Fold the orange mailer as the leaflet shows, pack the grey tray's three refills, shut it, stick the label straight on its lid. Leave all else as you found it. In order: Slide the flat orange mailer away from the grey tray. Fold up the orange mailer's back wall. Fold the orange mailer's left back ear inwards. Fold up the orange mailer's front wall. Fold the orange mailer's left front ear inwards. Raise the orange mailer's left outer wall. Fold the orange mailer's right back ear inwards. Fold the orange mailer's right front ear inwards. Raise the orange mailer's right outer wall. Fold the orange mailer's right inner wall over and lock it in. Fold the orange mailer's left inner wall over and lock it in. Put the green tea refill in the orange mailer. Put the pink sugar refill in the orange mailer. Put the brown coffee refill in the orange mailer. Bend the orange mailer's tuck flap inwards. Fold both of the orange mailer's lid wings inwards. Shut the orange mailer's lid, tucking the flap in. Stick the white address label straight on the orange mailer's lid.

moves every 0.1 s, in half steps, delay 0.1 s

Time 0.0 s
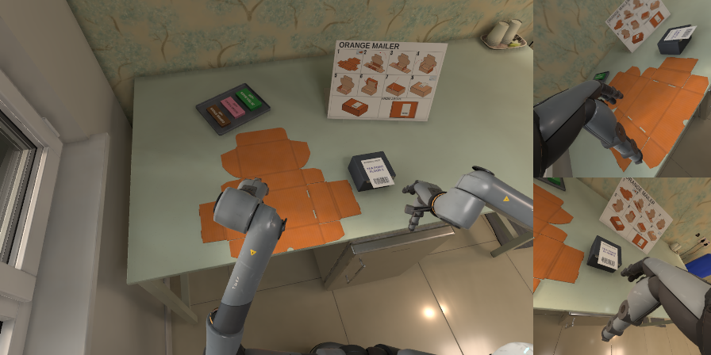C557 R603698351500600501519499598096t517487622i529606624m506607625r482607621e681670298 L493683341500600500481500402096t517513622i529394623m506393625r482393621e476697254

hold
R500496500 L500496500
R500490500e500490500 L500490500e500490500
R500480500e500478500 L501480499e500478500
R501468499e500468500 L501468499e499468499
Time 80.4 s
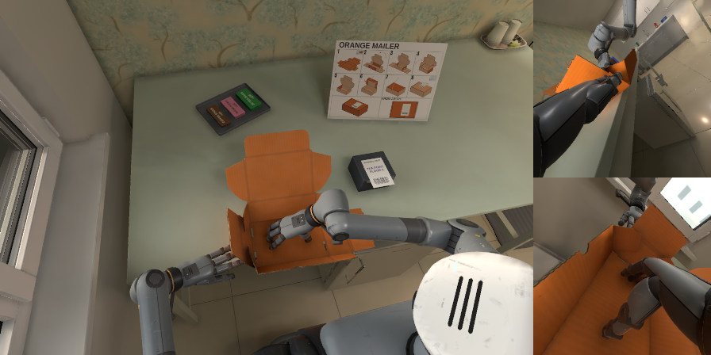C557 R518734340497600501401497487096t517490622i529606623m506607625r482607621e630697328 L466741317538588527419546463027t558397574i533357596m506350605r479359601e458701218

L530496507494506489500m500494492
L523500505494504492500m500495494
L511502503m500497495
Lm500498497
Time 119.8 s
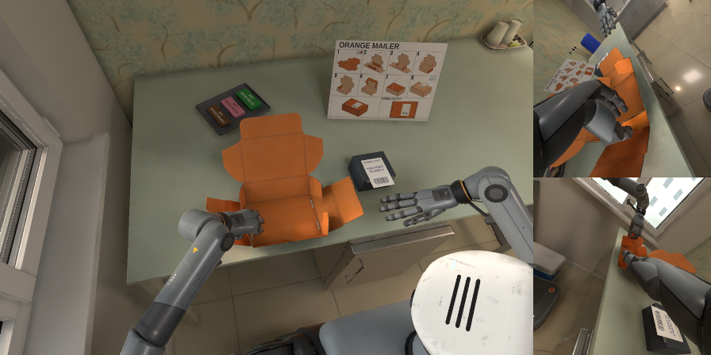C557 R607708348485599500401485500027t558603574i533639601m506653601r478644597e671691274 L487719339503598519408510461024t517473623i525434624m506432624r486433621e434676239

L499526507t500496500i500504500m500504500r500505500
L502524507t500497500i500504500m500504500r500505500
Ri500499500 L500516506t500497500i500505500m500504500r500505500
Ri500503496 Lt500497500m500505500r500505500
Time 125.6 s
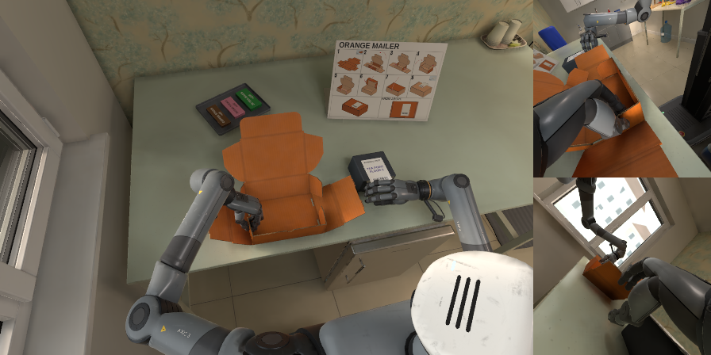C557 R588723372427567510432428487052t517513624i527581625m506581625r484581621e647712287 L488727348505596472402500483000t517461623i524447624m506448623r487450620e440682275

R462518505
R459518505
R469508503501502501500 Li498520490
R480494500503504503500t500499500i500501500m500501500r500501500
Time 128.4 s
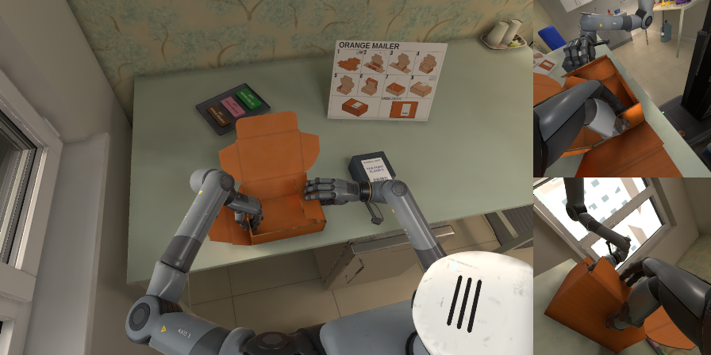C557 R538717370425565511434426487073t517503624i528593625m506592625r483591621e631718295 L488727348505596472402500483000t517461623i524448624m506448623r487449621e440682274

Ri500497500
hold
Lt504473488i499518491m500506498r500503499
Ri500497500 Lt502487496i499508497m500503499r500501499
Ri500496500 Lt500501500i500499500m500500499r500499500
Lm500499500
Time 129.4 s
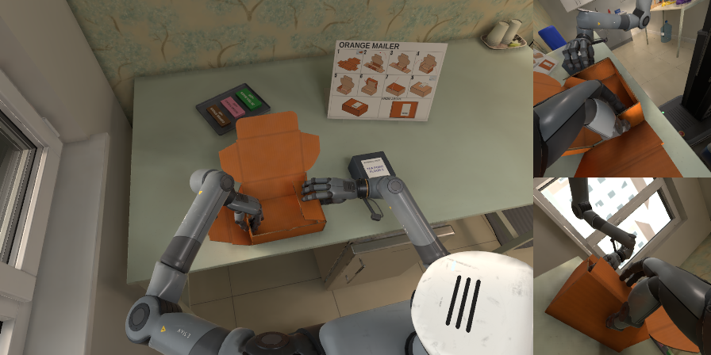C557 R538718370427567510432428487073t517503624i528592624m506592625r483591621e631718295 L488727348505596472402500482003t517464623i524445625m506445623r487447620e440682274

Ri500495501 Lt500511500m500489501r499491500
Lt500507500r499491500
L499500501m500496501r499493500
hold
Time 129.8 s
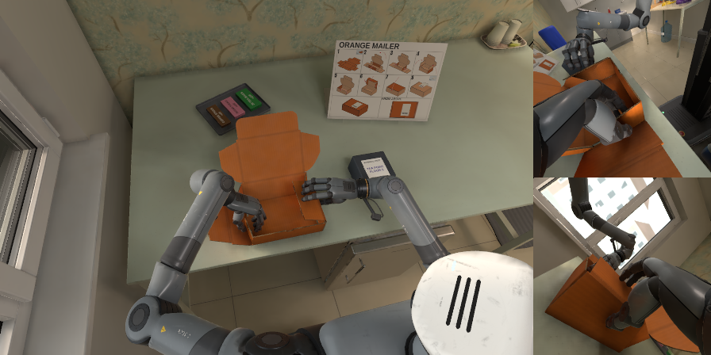C557 R538718370427567510432428487073t517503624i528592625m506592625r483591621e631717295 L488727348505596472402500482024t517474623i525433625m506434624r486436620e440682274

hold
L500496500
L500492500
L496490510501500499500
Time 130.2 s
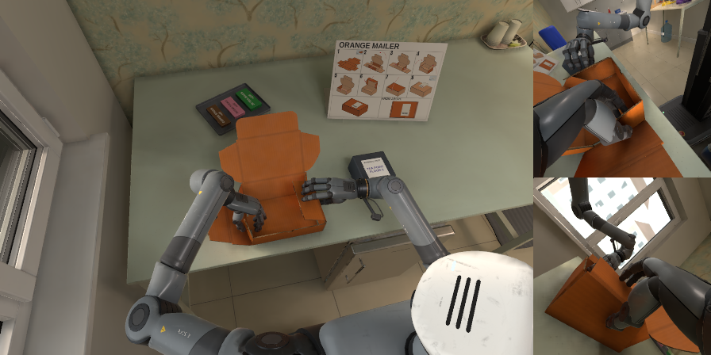C557 R538718370427567510432428487073t517503624i528592625m506592625r483591621e631717295 L487727348505596472402500482025t517474623i525433625m506433625r486432620e440682274

L490486521504502496500
Ri500495500 L486484528506504494500
L483486531506506494500
L485486533507506496500
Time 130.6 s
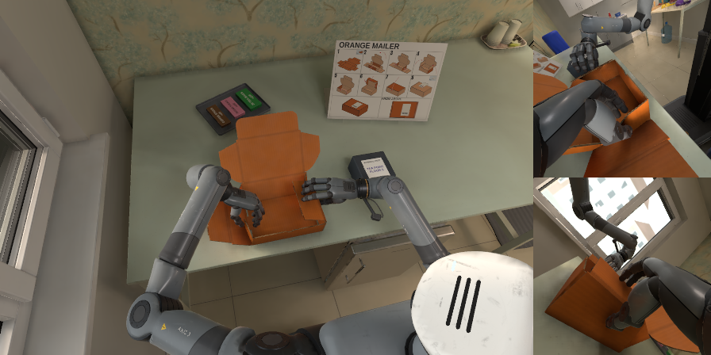C557 R538718370427567510432428487073t517503624i528591625m506592625r483591621e631717295 L485724352507597475401503484025t517474623i525433625m506433625r486432620e441682278

L486484531507504496500
L485484530507504496500
L485486530506504494500
L486486531506504494500
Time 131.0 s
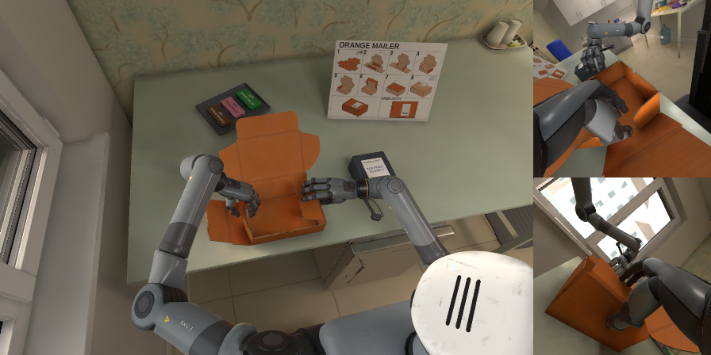C557 R538718370427567510432428487073t517503624i528591625m506592625r483591621e631717295 L482721359510597480401507488025t517474623i525433625m506433625r486432620e443681283

L486486531507504496500
L486488531507504496500
L488492533507506496500
L490498533507506496500
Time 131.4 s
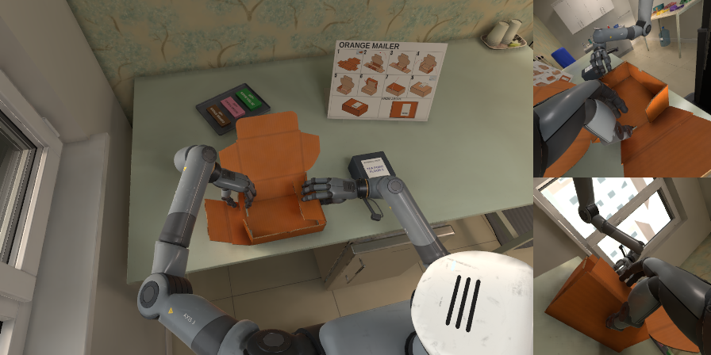C557 R538718370427567510432428487073t517503624i528591625m506592625r483591621e631718295 L479718366513598484401512492025t517474623i525433625m506433625r486432620e446679288

L493506533507504496500t500499500i500501500m500501500
Ri500496501 L496518530507504496500t500495500i500505500m500505500r500504500
L502524527507504496500
L503520517506504497500i500505500m500505500
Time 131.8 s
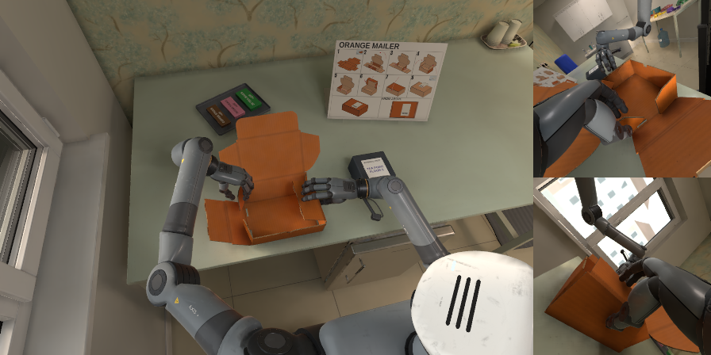C557 R538718370427567510432428487072t517503624i528591625m506592625r483591621e631718295 L478720373516598488401516496020t517472623i525436625m506436625r486434620e450679294

L502508507503502497500t500497500i500505500m500505500r500504500
Lt500497500i500505500m500505500r500504500
L500500500t500497500i499505500m500505500r500504500
Lt500497501i499506500m500505500r500504500
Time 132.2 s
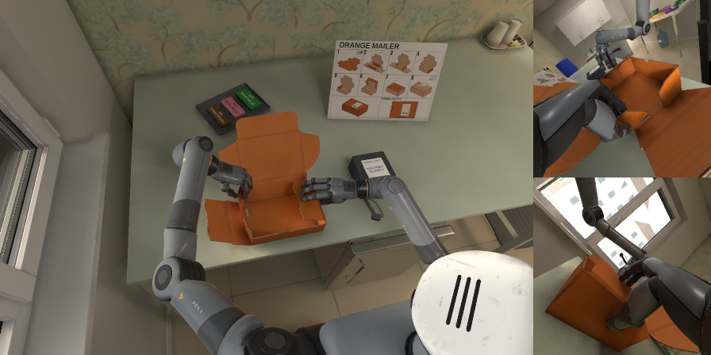C557 R538718370427567510432428487072t517503624i528591625m506592625r483591621e631717295 L478722374517598490402517498009t517468623i525442625m506442625r486439621e451679295

Ri500499500 Lt500497501i499506500m500505500r500504500
Rt500505500i500498500m500498500 Lt500496500m500505500r500504500
Rt500508500i500497500 Lt500494500r500504500
Rt500499500i500500499m500500499 L500500500t500496499i500502499m500501499r501506500
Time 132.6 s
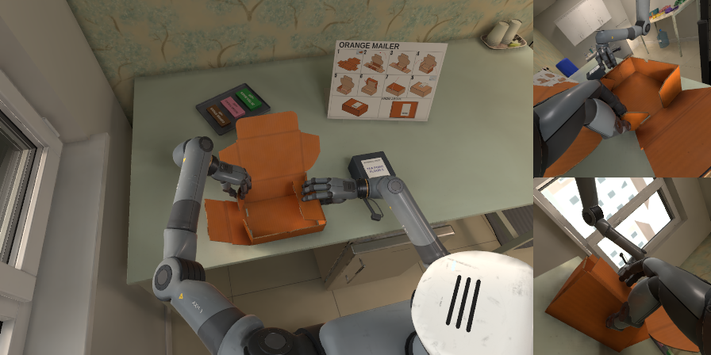C557 R538718370427567510432428487071t517504624i528591625m506591625r483591621e631718295 L478722374517598490402517498001t517465624i524447625m506447625r487443621e451679295

Rm500501500 L503500500t502483494i499509496m500505497r501509500
Rt500496500i500499500 L507502496509496506500t504472487i499516492m500509495
L508502486520492511500t505466482i498520490m500511494r500505498
Rt500499500 L507502476528490514500t505467483r500506497
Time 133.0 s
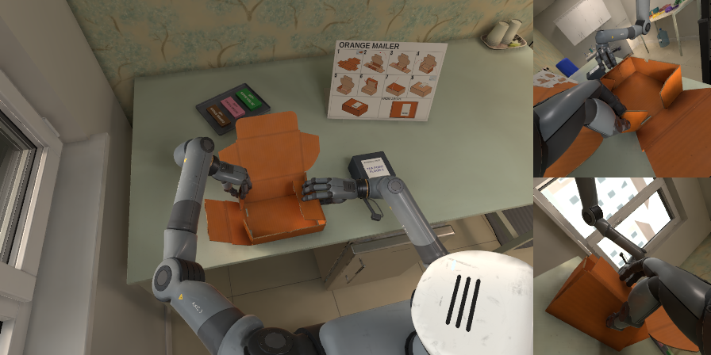C557 R538718370427567510432428487074t516502624i528593624m506592625r483591621e631718295 L480722374515599495401515497000t517462623i524448624m506448624r487449622e448681290

Ri500497501 L510504473530490512500i498520490r501507497
L510506476530490512500t505468484r500506497e467508428
Ri500497501 L510508479530488512500i498521490
L510510479531488511500
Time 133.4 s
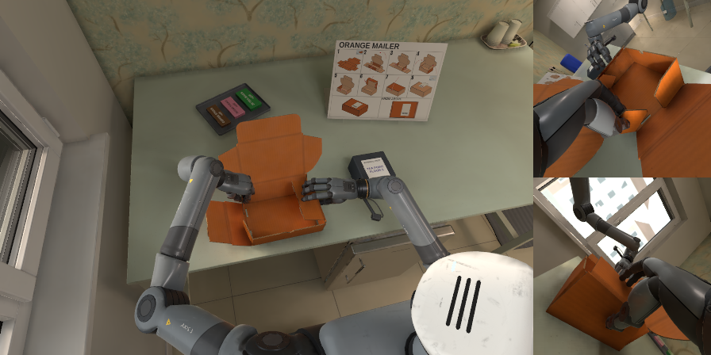C557 R538718370427567510432428487074t516502624i528592625m506592625r483591621e631718295 L481723370505598517401506492000t517461623i524448625m506448624r487449621e441683274

Ri500496500 L510512479531490511500
L508514480530488510500
L508516483530488510500
L507518484531488508500
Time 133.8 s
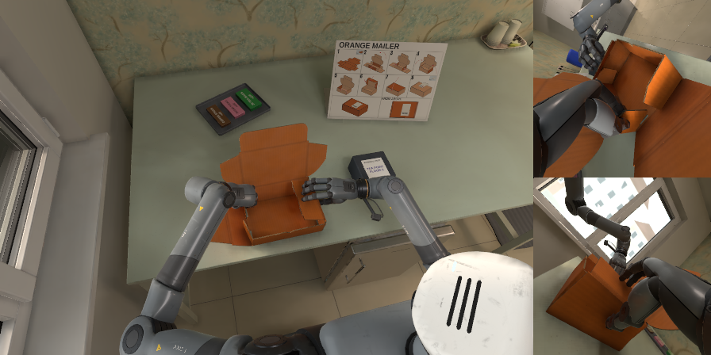C557 R538718370427567510432428487074t516502624i528591625m506592625r483591621e631718295 L484724366495592538401501484000t517462623i524448625m506448624r487449621e438686260

L507520484531488508500
L504518490523492505500
L500516497511496503500
L497512503
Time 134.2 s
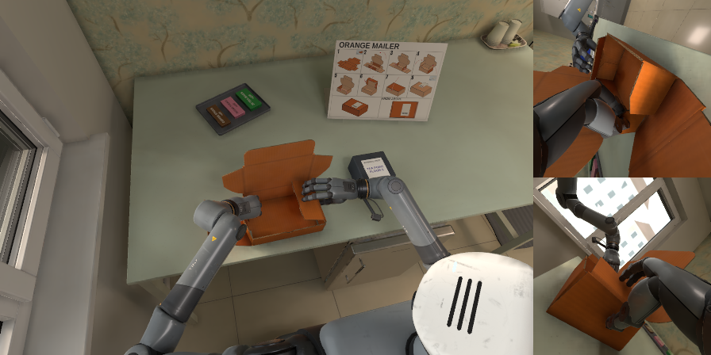C557 R538718370427567510432428487073t516502624i528591625m506592625r483591621e631718295 L485727363488583555402500478000t517462623i524448625m506448624r487449621e439688250

hold
hold
R490508507498492484500t500501500i500498500m500499500
R480514512500486472500t501504500i500497500r500498500
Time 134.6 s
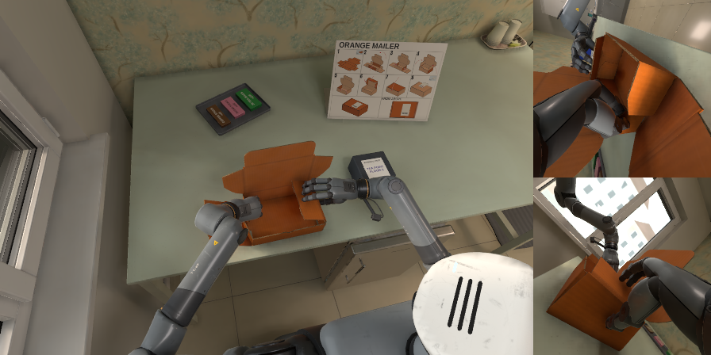C557 R538718370427568510431428487073t516502624i528591625m506592625r483591621e631717297 L485727363487582556403500478000t517462623i524448625m506449624r487449621e439688250

R480516512500488466500t501515500i499491500m500495499
R486518506498492465500t501521499i499488500m500493499r500495500
R492518503498494465500t500512500i499492500m500496500r500495500
R492520503498494465500t500506500m500497500r501493500
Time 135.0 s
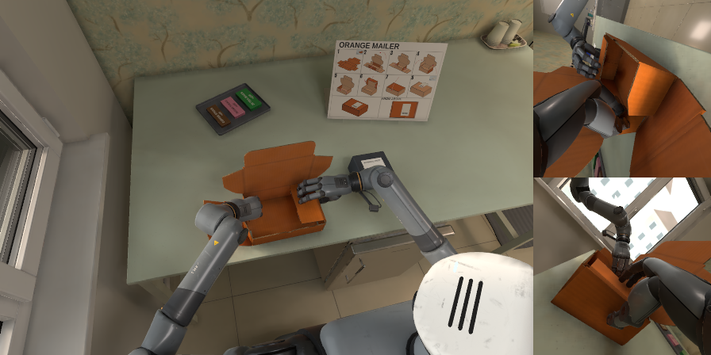C557 R536722371446584504417447481060t517510624i527586625m506586624r484587621e632712308 L486727363487582556403500478000t517462623i524448625m506449624r487450621e439688250

R492520503498496465500t501500500i500496500m500500501
R492520503498496467500 Lm500508496
R496518504498496467500t500504500i500495500m500496500r500494500
R500516503498498470500
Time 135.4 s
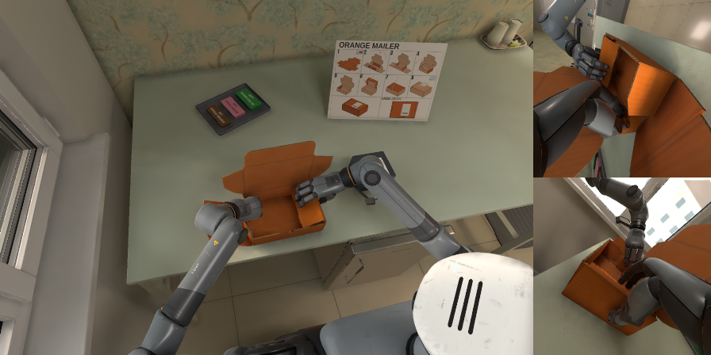C557 R535725371468595502407469478057t517511624i527583625m506585625r484582621e631707317 L485727363487582556403500478000t517462623i524448625m506448624r487449621e439688250

R500512503498498473500t500505500
R500510503500498475500t500505500i500496500m500496500r500496500
R500508503498500479500t500504499i500495500m500496500r500496500
R503508503498500482500t500504499m500496500r500496500
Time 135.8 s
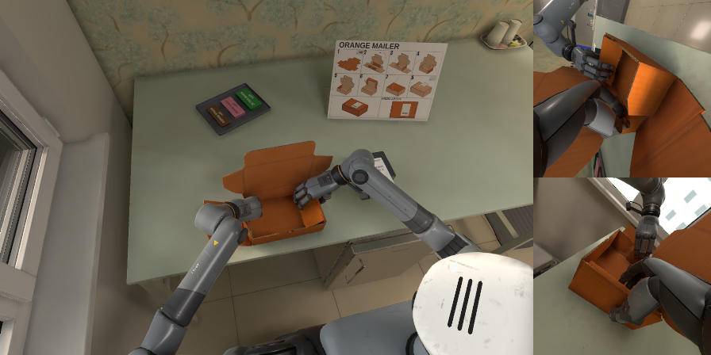C557 R536728371487599501403488477045t517517624i526578624m506580624r485576621e629703322 L485727363487582556403500478000t517462623i524448625m506448624r487449621e439688250

R503508503498500487500t500504499i500495500m500496500r500498499
R504506504500500489500t500504500i500496500r500498499
R504504504498500490500i500496500m500497500
R504500504500498492500t500503500i500496500m500497500
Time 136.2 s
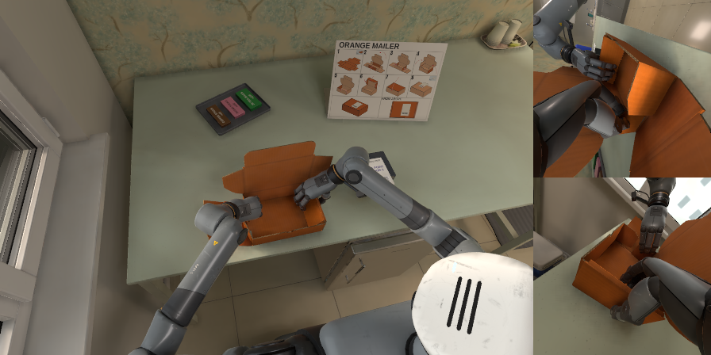C557 R537729372497600500403497478037t517522623i526574625m506575624r485573621e627701325 L485727363488582556403500478000t517462623i524448625m506448624r487449621e439688250

R503498503500498494500t500503500i500495500m500496500
R503498503i500495499
R504498504t500503499i500494499m500496499
R507496504t500503499m500496499
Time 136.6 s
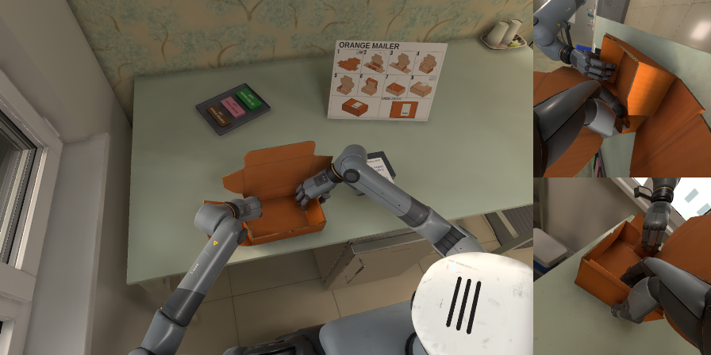C557 R538728372500600500403500477031t517525623i526572625m506573625r485572620e627701325 L485727363488582556403500478000t517462623i524448625m506448624r487449621e439688250

Ri500495500
R506498503t500502500
R507500504t500503500i500495499m500497500
R507500504t500504500i500494499m500497500
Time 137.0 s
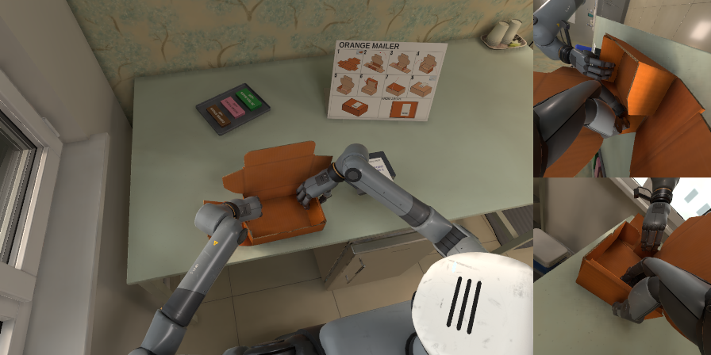C557 R539728372500600500403500477026t517528622i526570625m506570624r485572620e628700325 L485727363488582556403500478000t517462623i524448625m506448624r487449621e439688250

Rt500505499i499493498m500496499
Rt500505499i499493499m500496499
Rt501505499i499493498m500496499r500499500
Rt501505499i499493499
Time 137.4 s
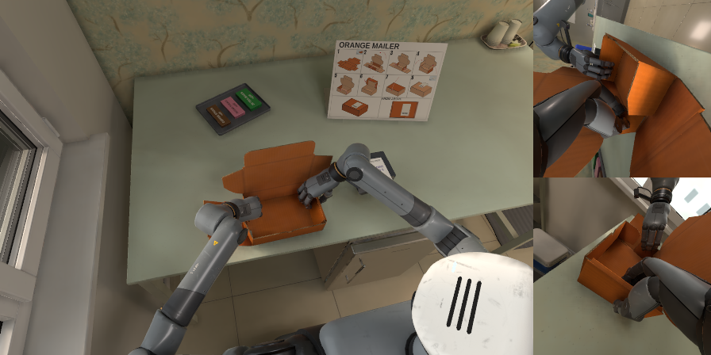C557 R540728372500600500403500477017t517533621i525566624m506567624r485572620e628700325 L485727363488582556403500478000t517462623i524448625m506448624r487449621e439688250

Rt501506499i499493499m500496500
Rt500506498i499493498r500499500
Rt500508498i499492498m500496499
R499502501t501509498i499491498m500496499r500499500
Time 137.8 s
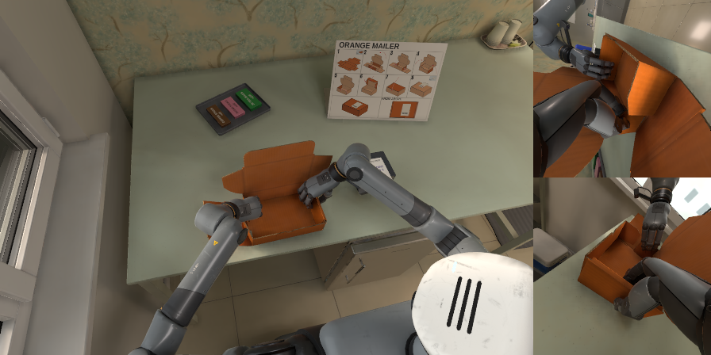C557 R540728372500600500403500477010t517536621i525562624m506564624r485571620e629700325 L485727363488582556403500478000t517462623i524448625m506449624r487450621e439688250

R499502501t501509498i499492498m500496499r500499500
R499504501t501510496i499492497m500496499r500499500
Rt501512496i499491497m500496499r500498500
Rt502513495i499491497m500496499
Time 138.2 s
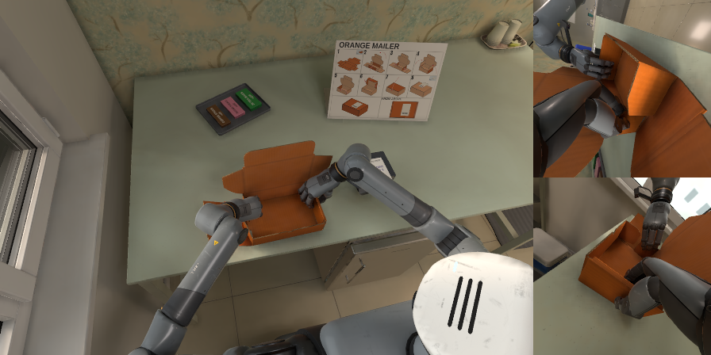C557 R541728372500600500403500477005t517538621i525559624m506560623r485570620e629700325 L485727363487582556403500478000t517462623i524448625m506449624r487450621e439688250

Rt502513495i499490497
Rt502515495m500496499r500498500 Lt506468484i498522489r500505497
Rt502516494i499489496m500495498
Rt502517493i499488496r500498500 Lt504476489i499517492m500506497r500504498
Rt503519492i499487495m500494498r500498500 Lt501491497i500506498m500502499r500501500
Rr500498500 L496508501t500501500i500499500m500499500r500499500
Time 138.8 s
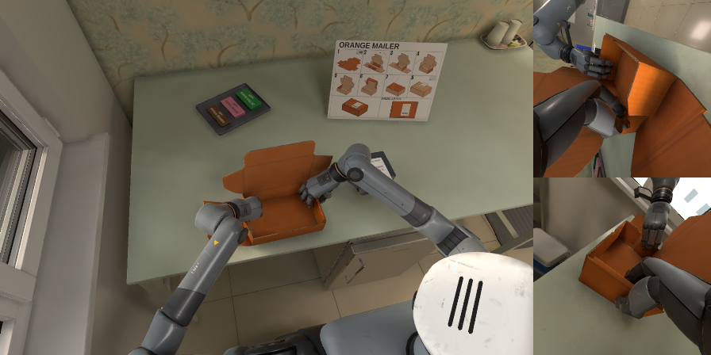C557 R540728372500600500403500477004t517539621i525559624m506560623r486566620e629700325 L485727363487582556403500478000t517463623i524448625m506449624r487449620e439688250

Rt503521491i499486495m500493498r500498500 L496506504i500498500m500498500r500498500
L496506504t500501500i500498500m500498500r500498500
Rt503523490i499485494m500493497r500497500 L497502503t500501500i500497500m500497500r500497500
Rt504524489i499484494m500492497 L499494501t500505500i501492500m500493500r499493500
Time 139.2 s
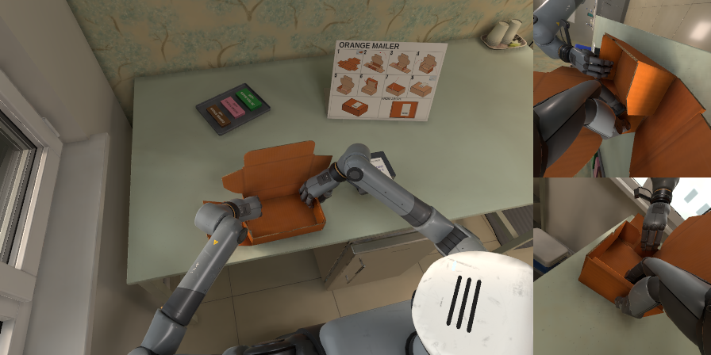C557 R540728373500600500403500477004t517539621i525559624m506559624r486564620e629700325 L485727363487583555403500477002t516465624i524446625m506446624r487447621e439688250

Rt504525488i499483493r500497499 L501468496t501508499i501490499m500491500r499492500
L503438489t501507500i501492500r499491500
Rt504527487i499482492m500491496r500497499 L510422481t500503500i500496500
L521422479
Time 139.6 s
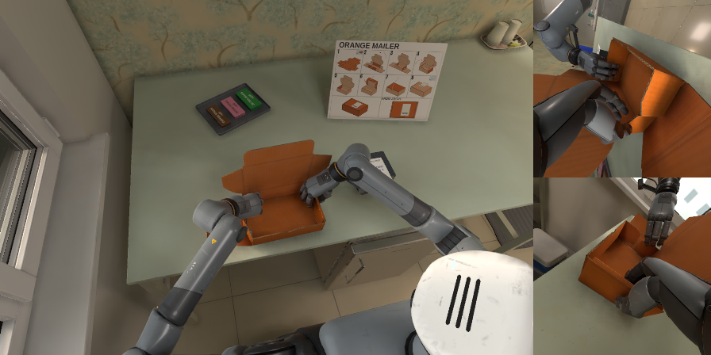C557 R540728373500600500403500477004t517539621i525558624m506559624r486561619e629700325 L486716361487583555403500477019t517472623i525436625m506437624r486437620e437684249

L542454477499496499500t500498500
L559492479494492494500
L558510484490484487500
L547508487487476485500
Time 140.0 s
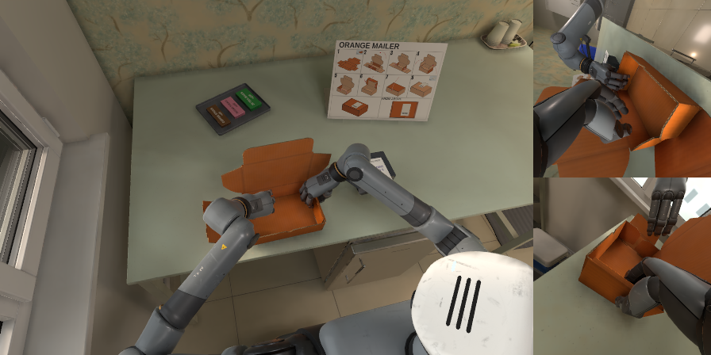C557 R540728373500600500403500477003t517539621i525558624m506559624r486560619e629700325 L497711357488585551404503471017t517470623i525436625m506437624r486436620e438686251

L538508487486474483500
L537506488487474482500
L537506488484474482500
L538504490484474482500
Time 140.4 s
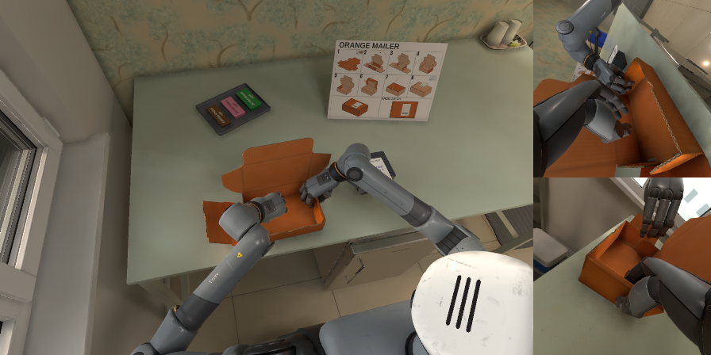C557 R540728373500600500403500477004t517539621i525558624m506559624r486560619e629700325 L505713354490591539413511452017t517470623i525436625m506437624r486436620e442693252

L539502491484472482500
L539502491486472483500
L538502492487474482500
L538502492487474482500
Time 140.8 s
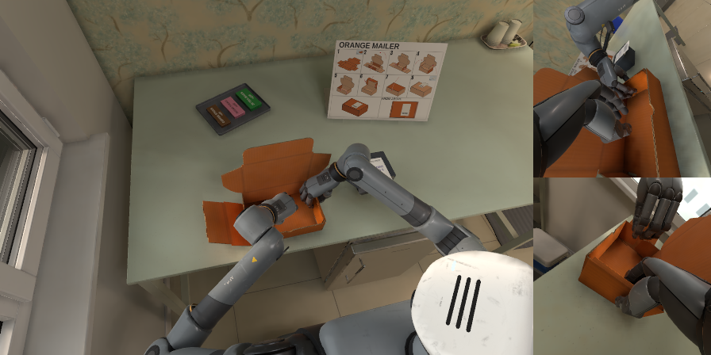C557 R540728373500600500403500477004t517539621i525558624m506559624r486560619e629700325 L514713351496596528426516435017t517470623i525436625m506437624r486436620e448700255

L540500494484474482500
L540498494484474482500
L540500494486474483500e540534514
L537500494487476485500
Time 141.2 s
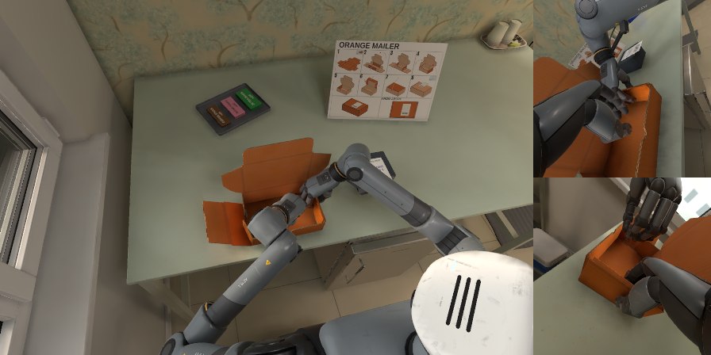C557 R540728373500600500403500477004t517539622i525558624m506559624r486560619e629700325 L523713350504599517442516420017t517470623i525436625m506437624r486436620e455706259

L523500497491484489500
hold
hold
L499500501
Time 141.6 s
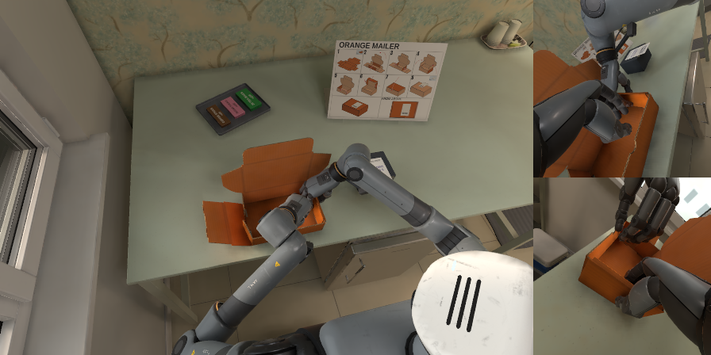C557 R540728373500600500403500477003t517539622i525558624m506559624r486560619e629700325 L526713349508599513449516415017t517470623i525436625m506437624r486436620e458709259

hold
Lt514495500i501490502m500494502r500499501
Lt538478492i504462498m500471506r499487504
Lt549460478i506439486m500440498r497463502
Lt536447463i507436472m500429484r494438488
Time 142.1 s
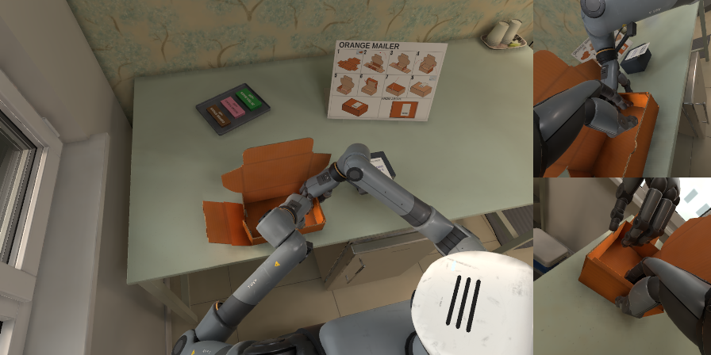C557 R540728373500600500403500477003t517539622i525558624m506559624r486560619e629700325 L526713349508599513449516416032t554452617i528401624m506408630r485421625e458709260

Lt504445458i504462479m500442474r494435473
Lt489462470i502484487m500463477
Lt491485488i500496496m500478487r499489492
Rt506527487m500490496r500499500 Lt496499500i498517510m500489493r500501501
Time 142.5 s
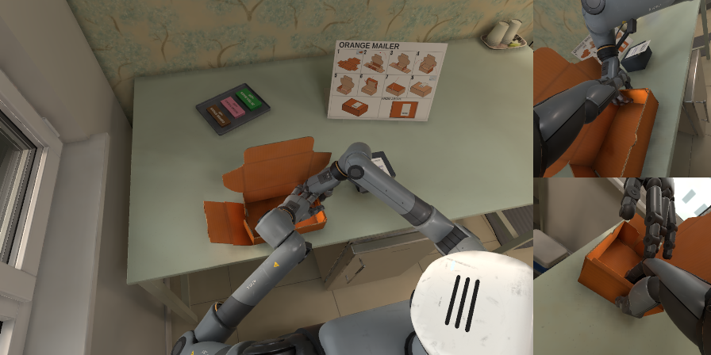C557 R541728373498600499403498477003t516539621i525558624m506559624r486561619e629701325 L524713349508599513450515415019t561399576i533363602m506365618r479359600e458709259

Lt500511511i493566513m500541509r502523516
Lt494521519i492593482m500585486r507574511
Lt481530522i494574451m500589453r508598474
Lt477526516m500552442r505574442
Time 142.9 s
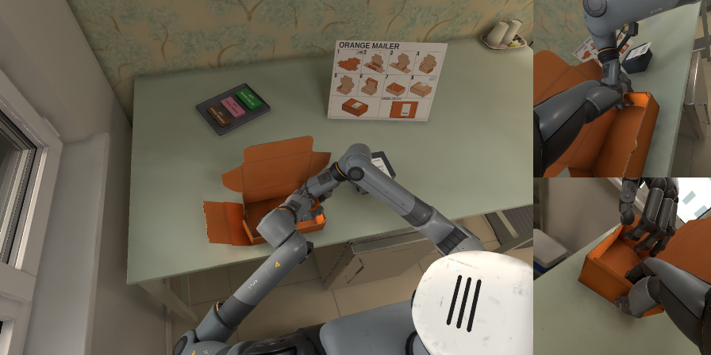C557 R540728373499600500403499477003t517539622i525558624m506559624r486560620e629701325 L526713349508599514449516415000t555418594i524454590m506447607r486434614e459709259

Lt485515507
Lt493506502
Lt497503501m500500494r500499493
L504502501500498500500i500500498
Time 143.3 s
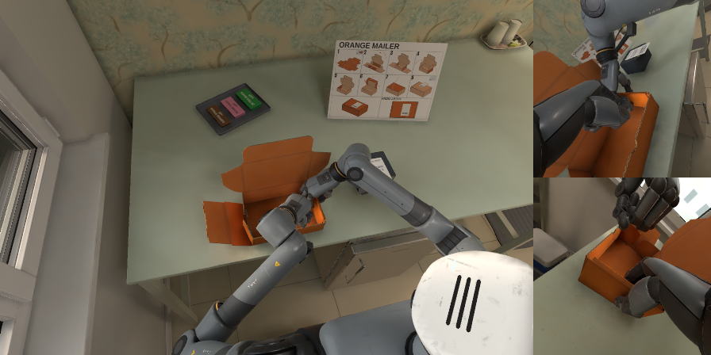C557 R540728373500600500403500477003t517539622i525558624m506559624r486560620e629700325 L526713349508599513449516416000t540434601i525458566m506460568r487463560e458709260

L526512508500486500500
L550522515500472500500
L565526519500464500500t498500500m500500499
L568528519500464500500
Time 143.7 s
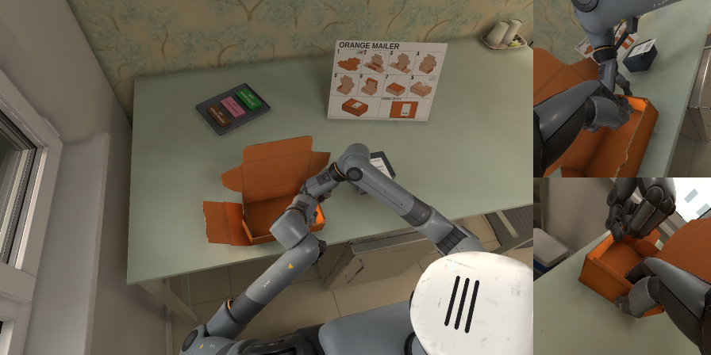C557 R540728373500600500403500477003t517539622i525558624m506559624r486560620e629700325 L534717352506599514464515408000t539436602i525458565m506460565r487462559e467713264

L562536516500470500500
L551544511500476500500
L530538507
L510528501
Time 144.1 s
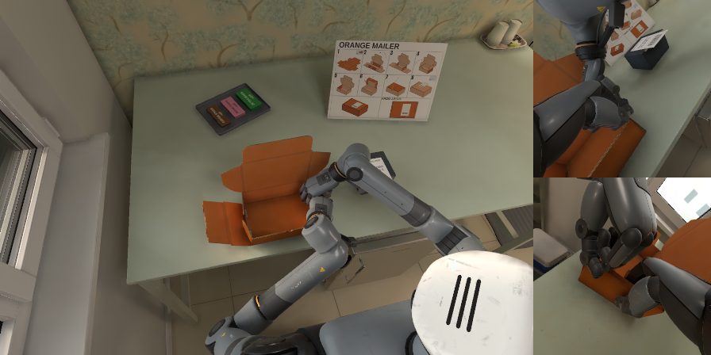C557 R540728373500600500403500477003t517539622i525558624m506559624r486560620e629700325 L545725355503599515481515403000t538436602i525458565m506460565r487462559e478717268

L500524500t499500500i500500499
L499528499500500500500
L499536499
L497544497m500499500
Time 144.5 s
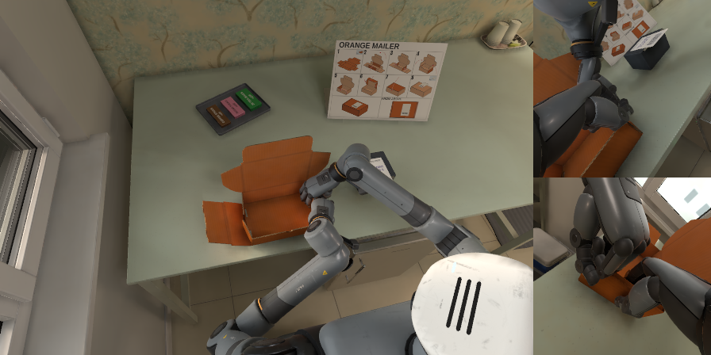C557 R540728372500600500403500477003t517539622i525558624m506559624r486560620e629700325 L545725355504598519481519404000t538436602i525457565m506460564r487462559e478718266

L497544497
Lt499500500
hold
Lm500500501
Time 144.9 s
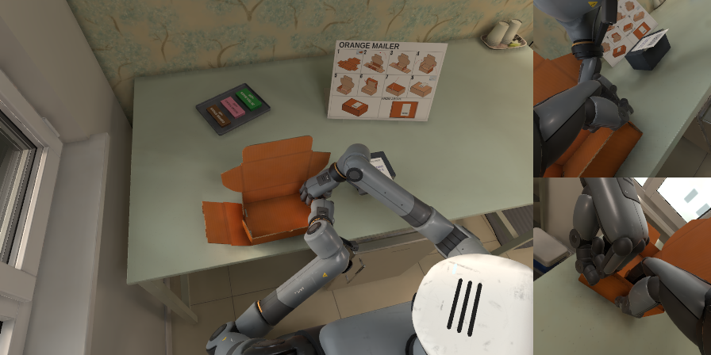C557 R540728372500600501403500477004t517539622i525559624m506559624r486561620e628700325 L545726355504598520481520404000t538436602i525457565m506459564r487462559e477718266

Rt504521491i499487495m500492496 Lt498500500
Rt501507498i500495499m500497499
Rt500499500i500501500m500501500r500501500
Rt500499500m500501500r500502500
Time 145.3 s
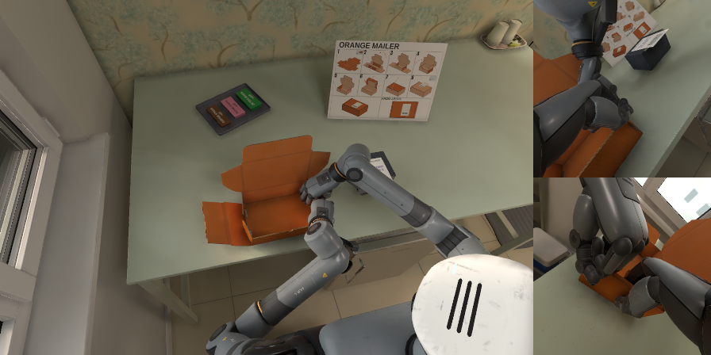C557 R540728372500600501403500477006t516538622i525560625m506560625r486561620e628700325 L545726355504598520481520404000t538435601i525457565m506460565r487462559e477718265

Rt500498500i500501500m500502500r500502500
Ri500501500 Lt498501501
Rr500499500 Lt497501501
Rr500498500 Li500499500
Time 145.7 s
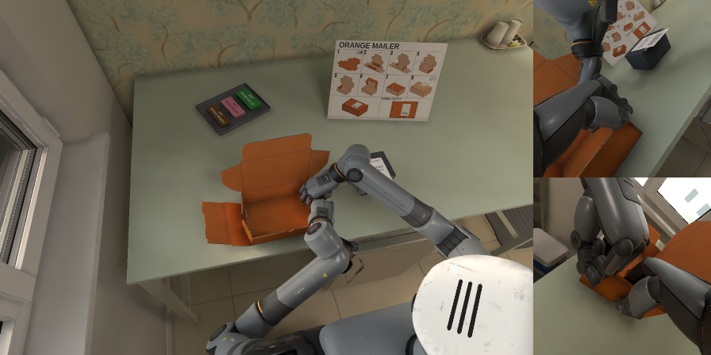C557 R540728372500600500403500477010t516536622i525561625m506562625r486563620e629701325 L545726355504598520481520404000t538435601i525457565m506460565r487462559e478718265

hold
Lt497501502
Rr500499500
Lt497502503
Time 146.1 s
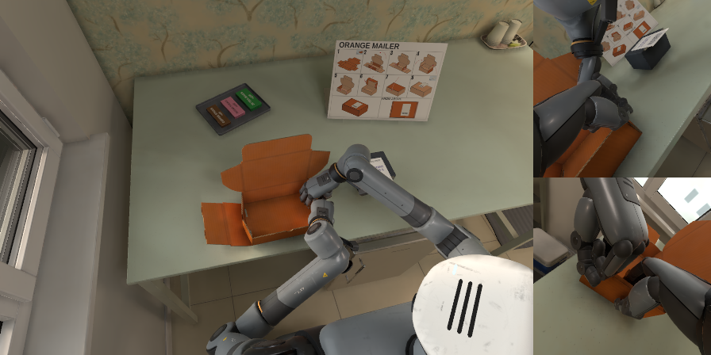C557 R540728372500600500403500477010t516536622i525561625m506562625r486561620e629701325 L545726355504598519482520404000t538435601i525456565m506459565r487462559e478718266

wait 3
Rt501501499 Lt496503502m500500499
hold
R500502506
L497540500t496503503
L497524500m500501500
R500502506 L496496499
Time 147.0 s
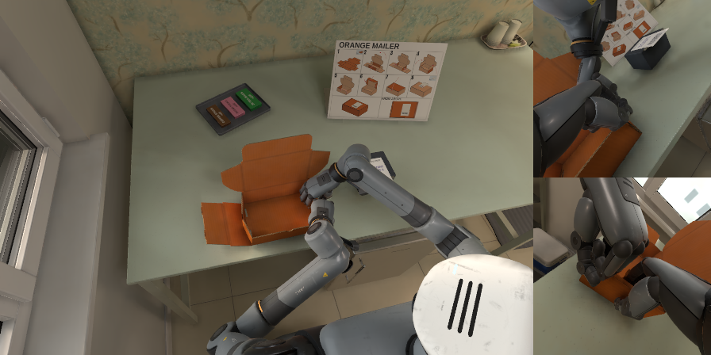C557 R540728372500600500403500477009t517536621i525561625m506562625r486561620e629700325 L545726355504598519482519404000t537436601i525456565m506459564r487462559e478718266

L482470496
L457448489497504500500t500501501i500499500
Ri500499499 L443452484497512500500t502499499
Rt500500501 L443470484496522501500t502499498m500499500
